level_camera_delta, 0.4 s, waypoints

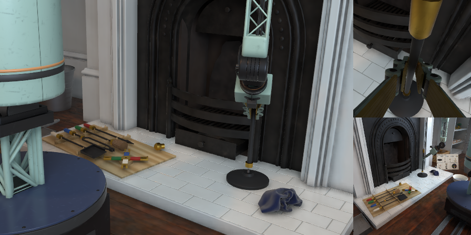R 308 460 1561, 18 65 74, 97 0 -24, 16. Base. Camera 794, 1 30 95, 100 -3 0

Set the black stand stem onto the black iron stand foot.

R499506499500500500484 B500500500
